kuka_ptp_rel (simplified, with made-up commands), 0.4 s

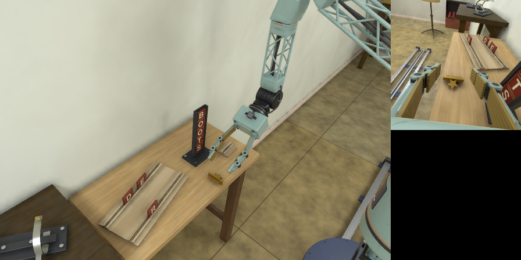R joints 2 63 120 89 60 -3, 653 269 823, -1 86 -50, 100 1 1, 84. Torso joints 178. Base. Camera 214 974 1679, 49 -58 -65, -74 -67 4

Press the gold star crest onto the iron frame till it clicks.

PTP_REL {A1 -0.44, A2 0.91, A3 -0.49, A4 0.40, A5 0.15, A6 -0.39}
